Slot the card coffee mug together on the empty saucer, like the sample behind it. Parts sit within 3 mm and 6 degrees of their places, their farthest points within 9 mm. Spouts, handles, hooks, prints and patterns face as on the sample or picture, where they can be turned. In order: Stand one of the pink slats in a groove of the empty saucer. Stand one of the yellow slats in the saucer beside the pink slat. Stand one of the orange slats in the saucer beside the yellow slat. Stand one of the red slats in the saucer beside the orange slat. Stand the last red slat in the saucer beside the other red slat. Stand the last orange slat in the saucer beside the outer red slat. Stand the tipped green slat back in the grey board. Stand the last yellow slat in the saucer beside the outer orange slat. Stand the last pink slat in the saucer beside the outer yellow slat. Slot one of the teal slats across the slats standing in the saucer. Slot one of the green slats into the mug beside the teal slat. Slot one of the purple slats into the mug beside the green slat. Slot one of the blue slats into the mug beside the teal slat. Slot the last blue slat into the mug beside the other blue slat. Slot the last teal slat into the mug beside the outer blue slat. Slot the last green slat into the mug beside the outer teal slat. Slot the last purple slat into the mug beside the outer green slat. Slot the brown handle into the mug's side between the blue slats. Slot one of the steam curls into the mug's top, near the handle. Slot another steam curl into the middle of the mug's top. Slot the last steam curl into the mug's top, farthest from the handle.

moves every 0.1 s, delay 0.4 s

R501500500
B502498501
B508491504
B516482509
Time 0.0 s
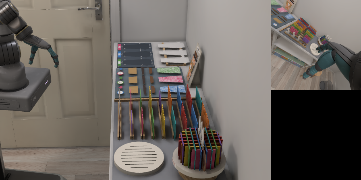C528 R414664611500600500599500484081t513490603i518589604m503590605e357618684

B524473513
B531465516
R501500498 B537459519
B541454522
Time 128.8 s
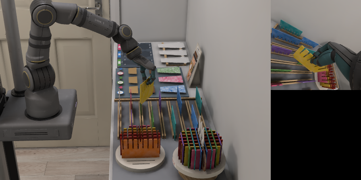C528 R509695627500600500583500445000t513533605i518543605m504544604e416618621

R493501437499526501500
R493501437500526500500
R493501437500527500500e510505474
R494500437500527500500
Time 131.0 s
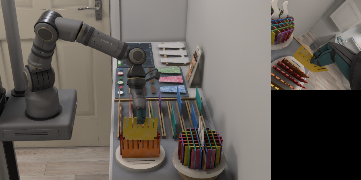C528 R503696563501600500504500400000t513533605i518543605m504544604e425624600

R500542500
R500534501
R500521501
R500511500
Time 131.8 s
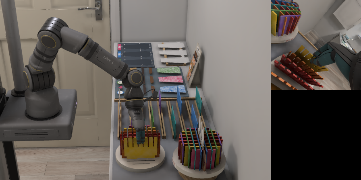C528 R502718562505600502505502400000t513533605i518543605m504544604e430629594

R501501501
R501504501
R501506500500500501500
R500509500
R500509500
R500509500
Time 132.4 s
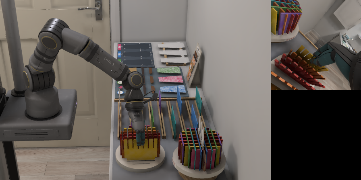C528 R503718562505600502505502400000t513533605i518543605m504544604e430629594

R500509500
hold
Rt499504499i499503500m499501500
R501503500t499506498i499507501m498501500
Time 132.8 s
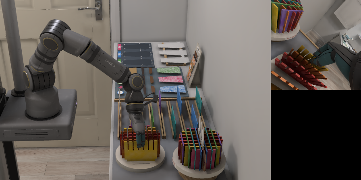C528 R503721562505600502505502400000t513533605i518543605m504543604e431630593

Rt500507497i499507501m498501499
Rt500508496i500504500m499499498
R500501500t501508496i500497499m500496498
Rt500505497m501496498
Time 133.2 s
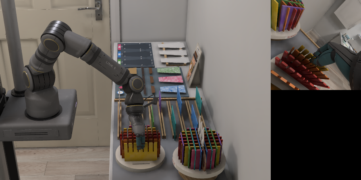C528 R503722562505600502505502400000t512533605i517546605m503545604e432631593

Rt500501500i500499500m500498500
Rt500499501i500502501m500501501
Rt500499501i500504501
R500498500i500503500m500501500
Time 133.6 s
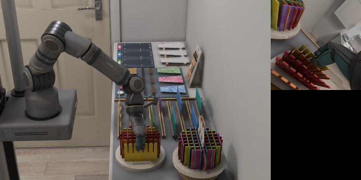C528 R503723563505600502505502400000t512536603i517548605m502547604e432631593

R500490503i500501500
R500482507e492493505
R500476509
R500475510
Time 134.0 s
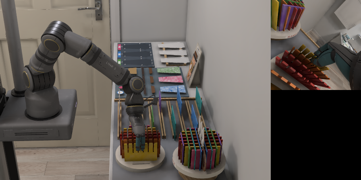C528 R503723562504600502505502400003t512533604i517551606m502548605e432631593

R500482507
Rt500499500
Rt500498500i500499499m501500500
Rt500497501m501500501
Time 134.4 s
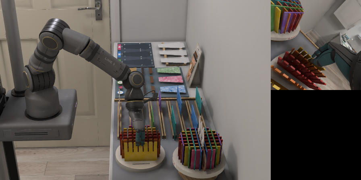C528 R503716565505600502505502400003t512533604i517551606m502548604e430629595

Ri501499500m501501501
hold
R500499501t501497500i500502500m501503500
R500494505500497500500t501496500
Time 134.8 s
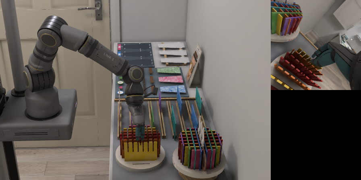C528 R503714566505600502505502400005t512531604i517550605m503548605e429628596

R499488513500494500500m500503500
R498487526500487500500i500501500
R496490538499481500500
R495494547499477500500
R495496551499475500500
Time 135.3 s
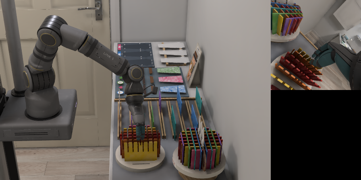C528 R503713567505600502507502400011t513528605i517551605m504551605e428627597

R495497553499474501500
R495498553500473501500
R495499554500473501500
R495500553500473501500
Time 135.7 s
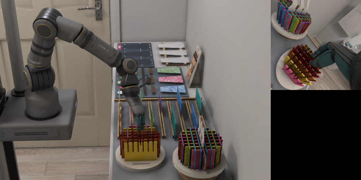C528 R501710580504600502529501404012t513527605i517552605m503552605e422622606

R495502553499473501500
R495504553499473500500
R495505554499473500500
R495506554500474500500e486500527
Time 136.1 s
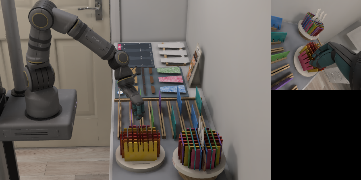C528 R499709599503600502558500419012t513527605i517552605m503552605e416619617

R495507553500474501500e488501522
R495507553500473501500e490501516
R495508553499473501500
R495507553500473500500
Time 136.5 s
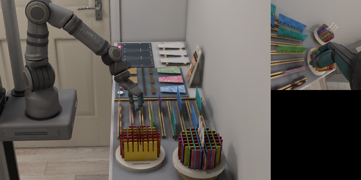C528 R497711616502600501579499439012t513527605i517552605m503552605e411618627

R495507553500473500500
R495507553500473501500
R495507552500474501500
R496507549499475501500
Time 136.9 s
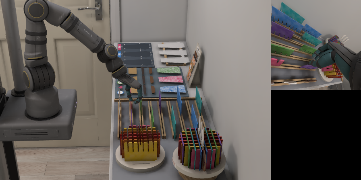C528 R496713631501600501592499461012t513527605i517552605m503552605e409618631

R497505541500480500500
R498503531500485500500
R499502519501491500500
hold
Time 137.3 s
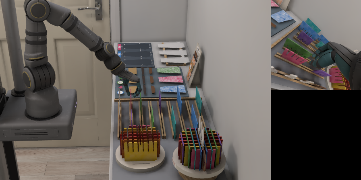C528 R493716649500600500600500492012t513527605i517552605m503552605e410618629

R500500502500498500500
R501500500
hold
R501500499
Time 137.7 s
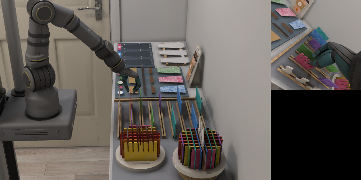C528 R493716655500600500600500502012t513527605i517552605m503552605e414618624

hold
hold
R500507499
R499515499
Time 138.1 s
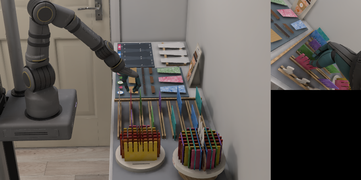C528 R493716655500600500600500503012t513527605i517552605m503552605e415618624

R499520499
R500521500
R500515500
hold
hold
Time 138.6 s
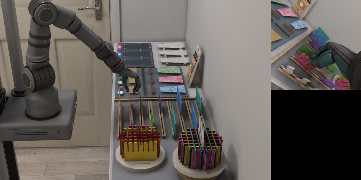C528 R493719655500600500600500503012t513527605i517552605m503552605e419619619

hold
hold
hold
Rt500508499i500492499m500492498
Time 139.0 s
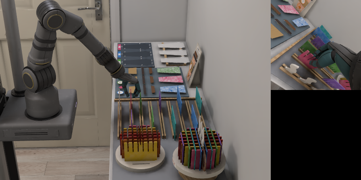C528 R493723655500600500600500503012t513527605i517552605m503552605e424621616

hold
hold
hold
Rt500505499i500496499m501497500
Rt500507498i500495498m501496500
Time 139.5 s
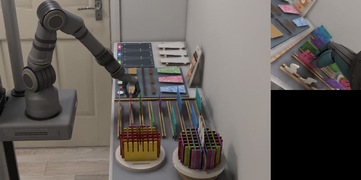C528 R493723655500600500600500503002t513532604i518546605m503547604e424621616

Rt501510498i500494498m501495500
Rt501512497i499494498m500494499
Rt501513495i499494497m500494497
Rt501515494i499493497m500494496
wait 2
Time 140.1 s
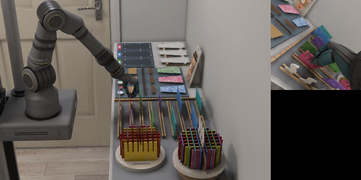C528 R493723655500600500600500503000t513533605i518544605m504544606e424621616

R500490499
R500481499
R500474498
R500476498500501501500
R501476499500501500500
R502476499t499502498i500499499m499500498
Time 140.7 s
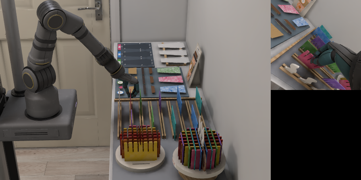C528 R493721655500600500600500503000t513533605i518544605m504544605e421620618

R502474498501501499500t499504498i500498499
R503470487501506499500t499505497i500497498m499500497
R504467472501513500500t500507497i500496498m500498498
R504468458500519500500t501509497i500495498m501497499
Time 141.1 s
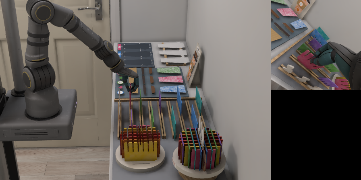C528 R492715655499600499600501502000t513533605i518544605m504544605e409618630

R504472450500523501500t501511497i499494498m502495500
R505477446500525500500
R506481445500525500500
R506485444500526500500
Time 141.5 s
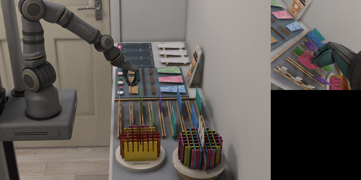C528 R493705650500600500600500494000t512533604i518544604m503545603e401618632

R505488444500526500500t500503500i500498500m498498499
R505491444500526500500t500504499i501498500m498497498
R506494444500526500500t500505498i501497499m499497497
R506497444499525500500t501508497i501495498m500496497
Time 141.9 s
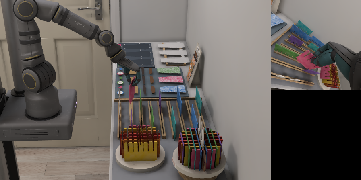C528 R495698634500600500595500468000t512533604i517544604m505545605e398619634

R506499444499525500500t501510496i500494497
R506500444499525500500t502512495i499494497m501496498
R505500444500526500500
R506500444500526500500
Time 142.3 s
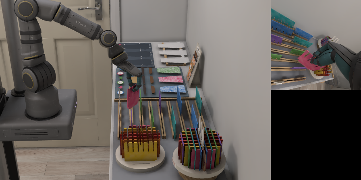C528 R497695616500600501582500443000t512532605i518545605m503544603e402618634

R506501445500526500500t500502500i498499500m500500501
R506501445499526500500t500503500i498498500
R505501444499526500500t500504500i498498500m500499502
R505500444499525500500t500506499i498496499m501497501
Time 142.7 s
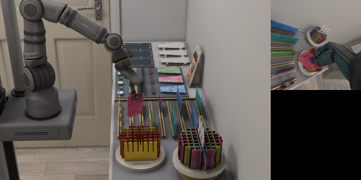C528 R499695599500600500564500423000t513533604i519544604m503544603e409618627

R505501444499525500500t500508498i499495497m501496499
R505501446499524500500t501509497i501497498m501495497
R505501450499523500500
R505501458499520500500
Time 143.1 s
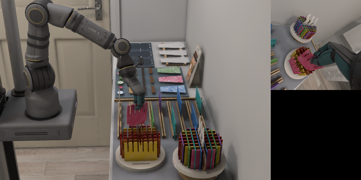C528 R501695580500600500537500407000t513533605i516545605m504545606e417619615

R503501468500515500500
R502500480500509500500t499502498m498500498
R501500490t499503497i500494498m498501498
Rt499504496i500492498m498502498
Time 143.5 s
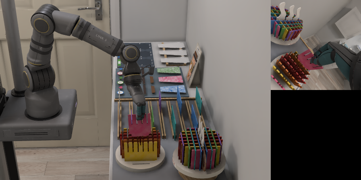C528 R502696565500600500515500401000t513534605i517546605m505544605e424623605

Rt500507496i500491498m499500498
Rt500509497m500498499
Rt501512497i499494497m501495499
hold
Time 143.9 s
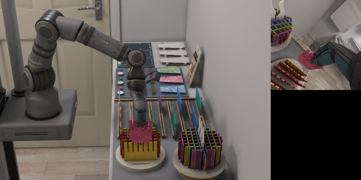C528 R503696559500600500504500400000t512532604i518544604m503546603e426624602

R500500500499502499500
R500501499498505498500i499501499m501498500
R500502499497507497500i499502499m502497500
R500503499497508496500m502495499
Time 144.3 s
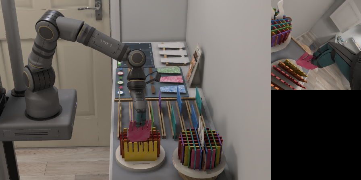C528 R503696559500600500504500400000t511533604i518543605m503545604e426624602

R501504499497508496500i500497499m501492498
R500504499497508496500i500493498m500490496
R501505499497508496500i500491498m499490494
R500507499497508496500
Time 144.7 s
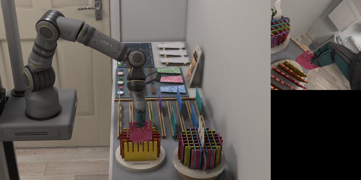C528 R503696558503600498498498400000t512535603i517548605m505546605e427625602

R500518499498507497500e507506493
R500531500e510509489
R500542500e513512486
R501546500e515513486
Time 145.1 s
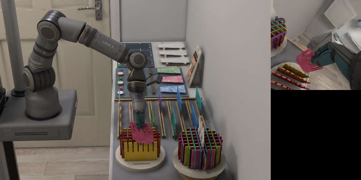C528 R503698558506600494490495401000t513534604i517547605m504543604e428625602

R501541500
R500533500
R500522500
hold
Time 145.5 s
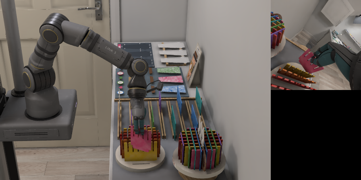C528 R503707558508599493485494401000t513533604i518546605m503542603e432628598

hold
hold
hold
R499500500501500499500
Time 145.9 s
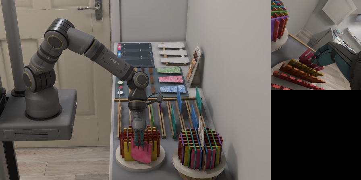C528 R503717558508599493485494401000t513533604i518546605m503542603e435631596

R499500500502500497500
R498500500503500496500
R498500501503500496500
hold
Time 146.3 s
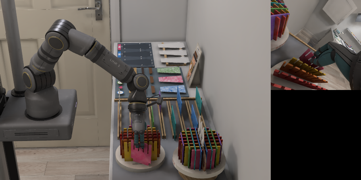C528 R503718558508599493485494401000t513533604i518546605m503542603e435631596

hold
hold
hold
R501500501500499501500
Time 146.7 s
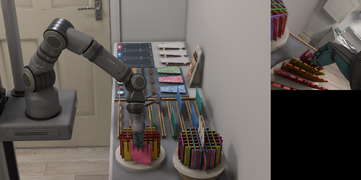C528 R502718558512599496485498401000t513533604i518546605m503542603e433630596

R501501502500498501500
R502501503500496502500
R502502503
R502501502500497501500
hold
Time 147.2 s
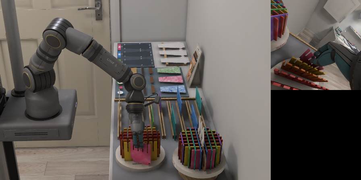C528 R503718558512599496486498401000t513533604i518546605m503542603e433630596

hold
hold
R500500500
R500501500
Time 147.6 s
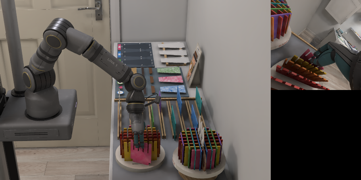C528 R503719559511599496489498401000t513533604i518545605m503542603e433630596

R500504500
R500506500
R500508500
R500510500
R500512500i500498499m501504502
R500512500i500497498m502506503
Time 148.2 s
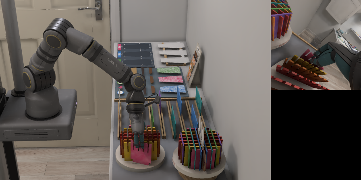C528 R503719559511599496490498401000t513533604i518545605m503541603e434630596

R500510500i500495498m502509504
Ri500491496m502506502
Ri499487495m500501500
Rm499496499
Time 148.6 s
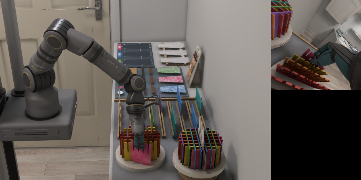C528 R503721559511599496489497401000t514535604i518547605m504545604e434631596

hold
hold
Rt499507498i500498500m500498499
Rt500502499i500499500m500501500
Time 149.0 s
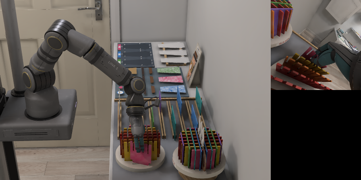C528 R503722559511599496489497401000t514536603i518547605m505549606e435631596

Rt500499500i500500499m500502500
R501502501t500498500i500500499m500502500
R501499501
R501496501500501501500
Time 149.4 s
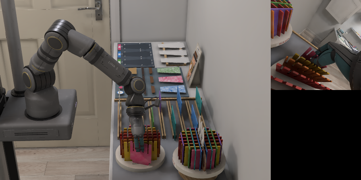C528 R503722559511599496489497401000t513536603i518548606m504546605e435631596

R501493501500502502500
R501492500500504503500
R500494500500506504500t500498500
R500496498499508505500t500499500
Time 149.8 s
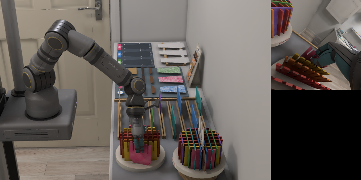C528 R503722559511599497489498401001t514535603i518549605m504548605e435631596

R500498498499509506500
R500499498499509506500
R500499499500508505500t500499501
R499499499500508505500t499498501
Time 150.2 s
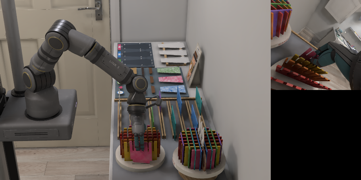C528 R503720559508600496485497401003t513533603i518549605m504548605e436632596

R499498499500507504500t499498501
Rm499500500
R500499500500503502500t500499500
Rt500499500
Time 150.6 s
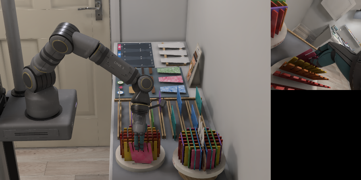C528 R503720558501600495475495403004t513532604i518548605m504548605e439634595

Ri499500500
hold
hold
Rt501504500i500495500m500495499
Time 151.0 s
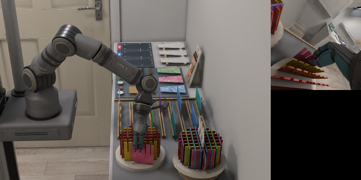C528 R502719558498600495471495405005t513531604i518548605m503548605e441635595

hold
Ri500496499
Rt500504499i500497499m501498499
Rt500507498i500496498m501498498
